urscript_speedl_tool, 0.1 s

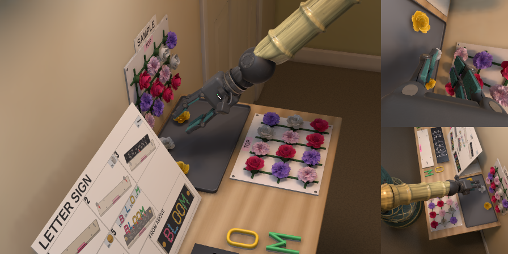R -53 837 1101, -74 67 5, -62 -72 30, 40. Base. Camera 963, -3 62 78, 100 5 0

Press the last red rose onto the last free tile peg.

speedl(in_tool([0.004, -0.009, -0.227, -0.06, -0.01, -0.01]), a=5)
rq_move(74)
set_base([0.000, 0.000, 0.00])
